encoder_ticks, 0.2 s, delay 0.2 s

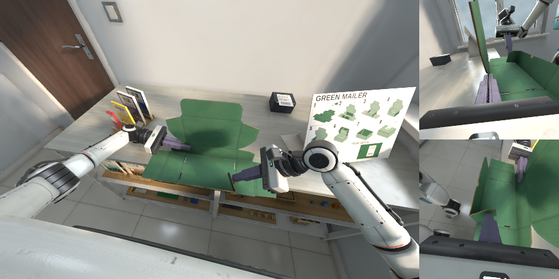R joints 25 33 -35 117 68 -82 137, 385 -37 848, 4 63 -78, 100 5 9, 0. L joints 38 39 -45 51 138 -84 72, 500 180 832, 3 -99 -16, -100 -3 0, 2. Torso joints 349. Base. Head 11 49. Camera 146 15 1315, 64 13 -75, 19 -98 0
2337,2419,1644,3383,2823,1112,3611,0,2475,2494,1534,2628,3624,1096,2864,2,349,0,0,2048,2174,2605

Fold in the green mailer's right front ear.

2391,2380,1621,3389,2806,1056,3682,0,2475,2495,1532,2628,3620,1099,2864,0,349,0,0,2048,2174,2605
